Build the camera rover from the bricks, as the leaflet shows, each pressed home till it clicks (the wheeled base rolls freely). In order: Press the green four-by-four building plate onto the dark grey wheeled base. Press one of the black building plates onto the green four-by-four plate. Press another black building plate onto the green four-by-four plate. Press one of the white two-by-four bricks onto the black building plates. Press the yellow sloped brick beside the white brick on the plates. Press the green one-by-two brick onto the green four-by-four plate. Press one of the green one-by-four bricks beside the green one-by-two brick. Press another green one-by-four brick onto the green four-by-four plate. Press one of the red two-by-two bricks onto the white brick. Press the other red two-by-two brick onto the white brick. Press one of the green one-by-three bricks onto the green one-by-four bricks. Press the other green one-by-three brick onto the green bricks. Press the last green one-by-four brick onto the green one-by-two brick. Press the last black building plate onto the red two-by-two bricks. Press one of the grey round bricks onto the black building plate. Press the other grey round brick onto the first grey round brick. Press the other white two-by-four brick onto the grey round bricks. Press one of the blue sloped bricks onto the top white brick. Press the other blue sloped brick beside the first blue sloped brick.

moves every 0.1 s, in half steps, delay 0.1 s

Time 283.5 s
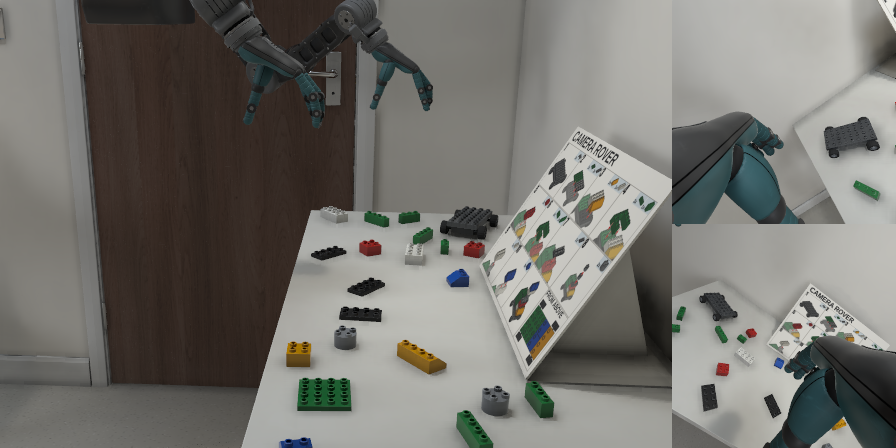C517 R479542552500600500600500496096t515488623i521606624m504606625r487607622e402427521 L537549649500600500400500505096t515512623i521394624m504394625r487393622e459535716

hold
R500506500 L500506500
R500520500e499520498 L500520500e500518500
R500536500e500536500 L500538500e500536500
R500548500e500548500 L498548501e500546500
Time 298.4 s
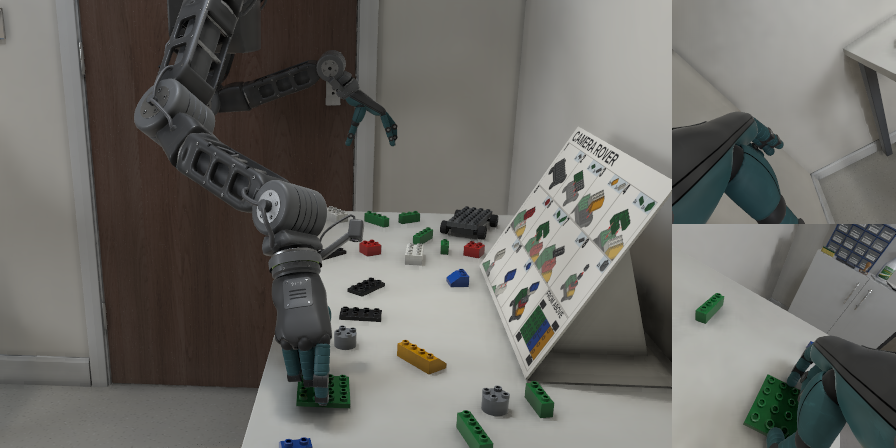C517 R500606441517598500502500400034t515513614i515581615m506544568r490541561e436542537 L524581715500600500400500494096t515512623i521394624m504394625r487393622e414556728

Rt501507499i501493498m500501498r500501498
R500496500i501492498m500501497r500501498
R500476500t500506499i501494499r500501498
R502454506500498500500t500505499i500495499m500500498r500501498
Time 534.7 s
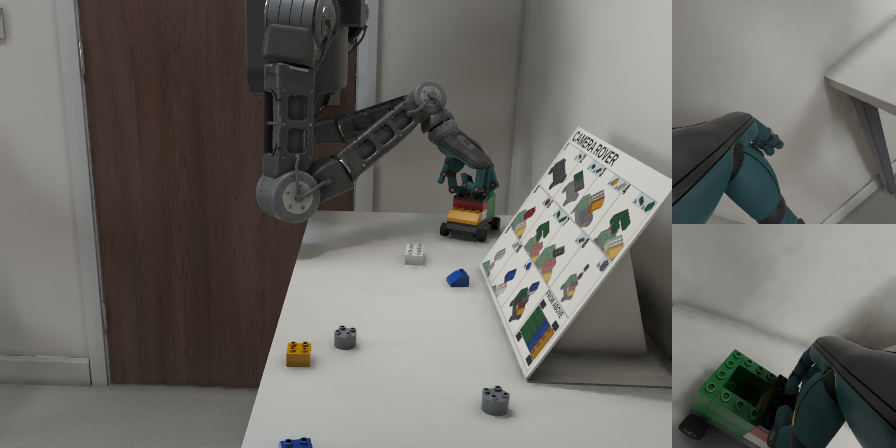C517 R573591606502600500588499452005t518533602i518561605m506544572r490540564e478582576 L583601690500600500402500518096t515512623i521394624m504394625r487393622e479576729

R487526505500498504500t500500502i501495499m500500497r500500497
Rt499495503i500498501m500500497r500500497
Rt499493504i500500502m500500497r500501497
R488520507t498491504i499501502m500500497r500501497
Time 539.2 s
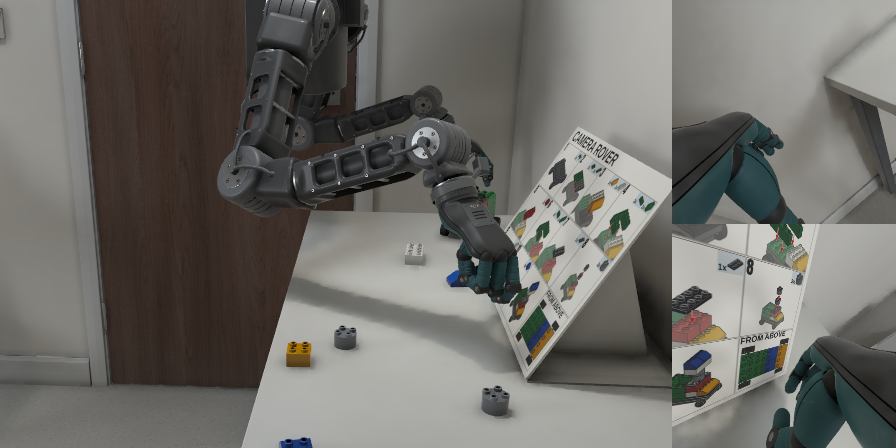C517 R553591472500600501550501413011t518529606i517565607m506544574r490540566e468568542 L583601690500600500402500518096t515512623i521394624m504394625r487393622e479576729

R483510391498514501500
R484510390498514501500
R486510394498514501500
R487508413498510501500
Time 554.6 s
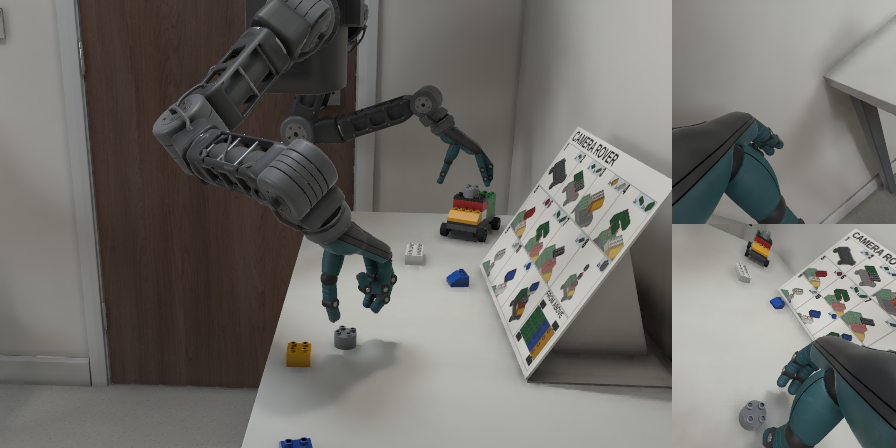C517 R509594473500600500580500561048t515515624i524579625m506578625r490540566e445547531 L583601690500600500402500518096t515512623i521394624m504394625r487393622e479576729

R491520510
R482540520
R484546519
R495538508
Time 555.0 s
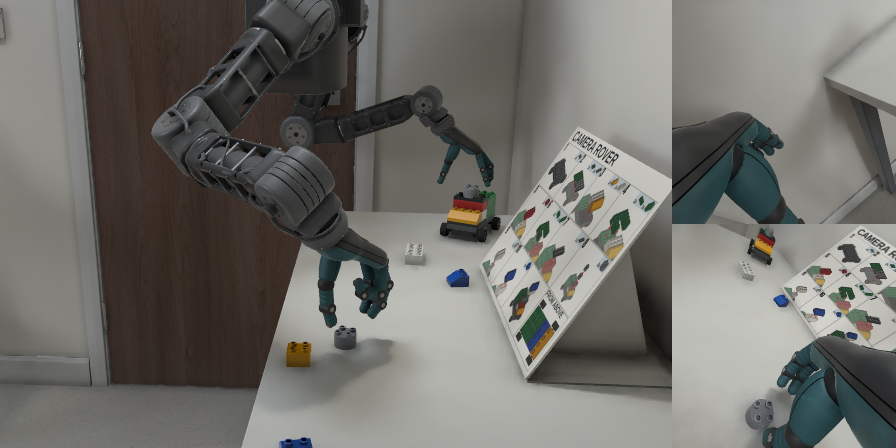C517 R508598475500600499580500561048t515515624i524579625m506578625r490540566e444548533 L583601690500600500402500518096t515512623i521394624m504394625r487393622e479576729

R502528499
R502518499e500498496
R500510500
R498504501
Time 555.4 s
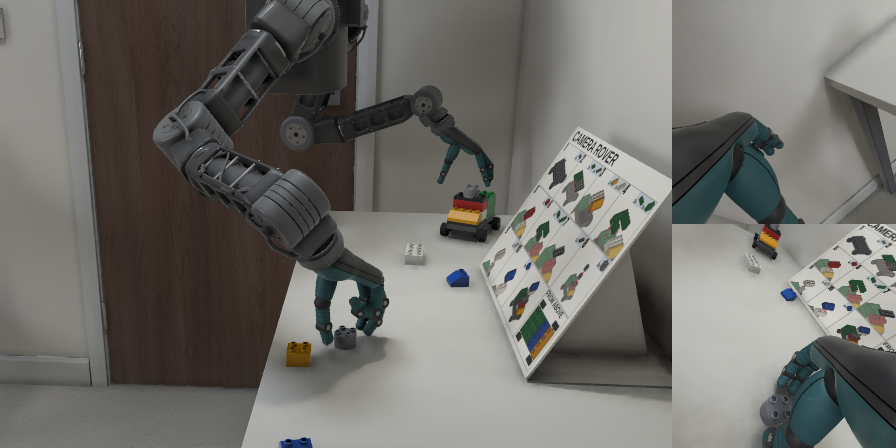C517 R507604476500600500580500561048t515515624i524579625m506578625r490540566e444550534 L583601690500600500402500518096t515512623i521394624m504394625r487393622e479576729

hold
hold
Rt500505500i500495500m501496500
hold
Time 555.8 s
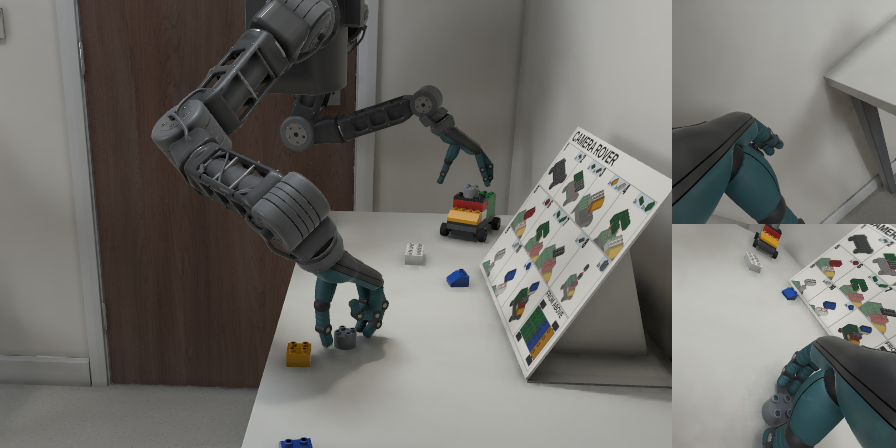C517 R507605476500600499580500561048t515515624i524579625m506578625r490540566e443549534 L583601690500600500402500518096t515512623i521394624m504394625r487393622e479576729

Rt500505500m500496500
Rt500504500i500496500m500496500
Rt499504500i500496500m500496500
Rt499504500i500496500m500496500
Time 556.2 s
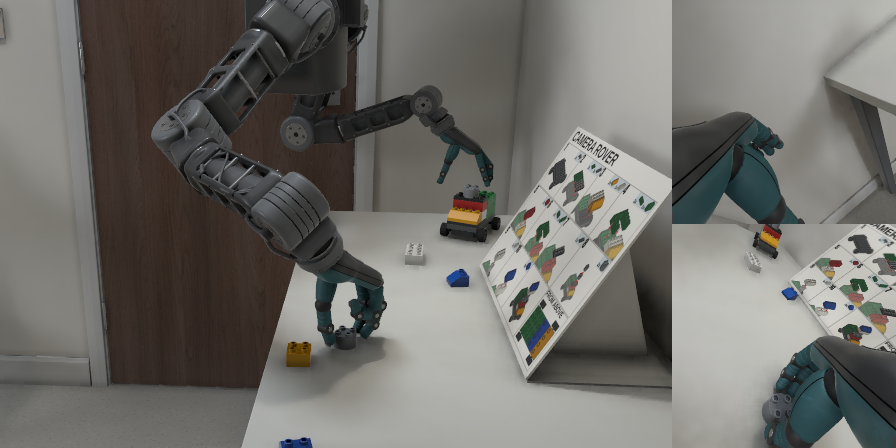C517 R507605476500600500580500561038t516521624i524573625m506573625r490540566e443549534 L583601690500600500402500518096t515512623i521394624m504394625r487393622e479576729

Rt500504500i500496500m500496500
Rt500504500i500496500m500496500
Rt500505500i500496500m500496501
Rt500500499i500501500m500496500
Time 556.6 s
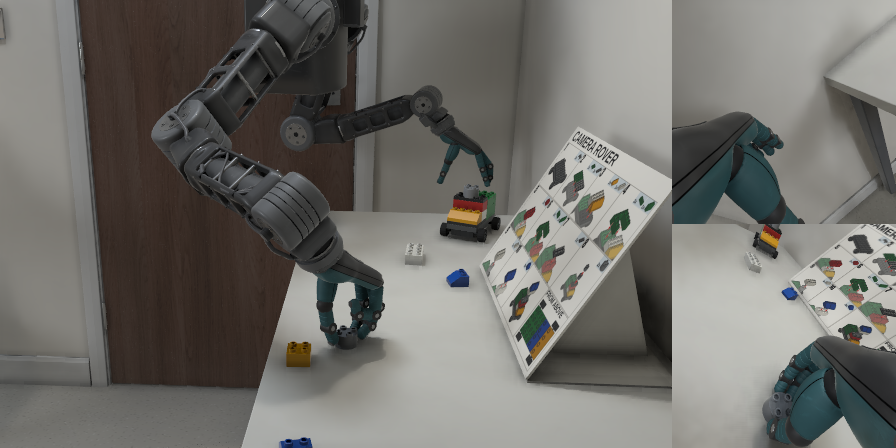C517 R507605476500600500580500561028t515525625i524568625m506568625r490540566e443549534 L583601690500600500402500518096t515512623i521394624m504394625r487393622e479576729

Rt500504499i500499500m500499500
Rt500505499m500500499r500501498
R500486500t500506499i500498499m500500499r500500497
R500462500i500497499m500498499r500500497
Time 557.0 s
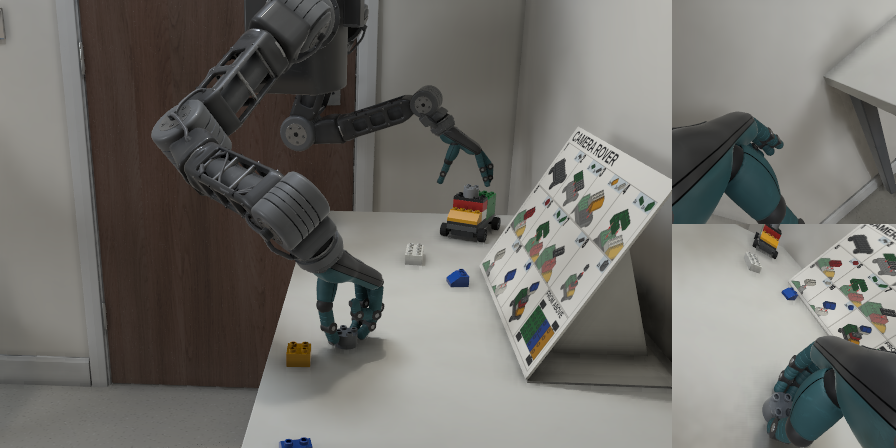C517 R507604476500600500580500561027t515526624i524568626m506568625r490540565e443549534 L583601690500600500402500518096t515512623i521394624m504394625r487393622e479576729

R511444517500494500500r500500497
R527440548500484500500t501504499
R540450577502476499500
R548466593502470499500
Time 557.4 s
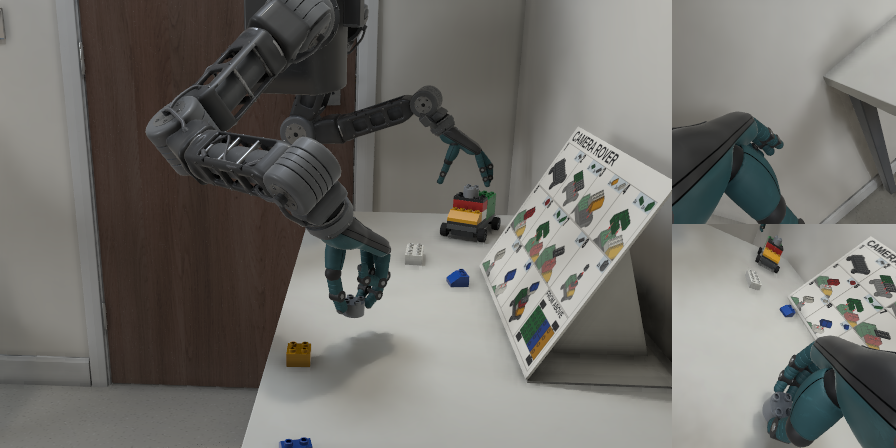C517 R510593483500600499575500566027t515526624i524568625m506568625r490540561e441548534 L583601690500600500402500518096t515512623i521394624m504394625r487393622e479576729

R551478601502468499500
R553482602502466499500
R553484600502466499500e504498494
R553482600502468499500
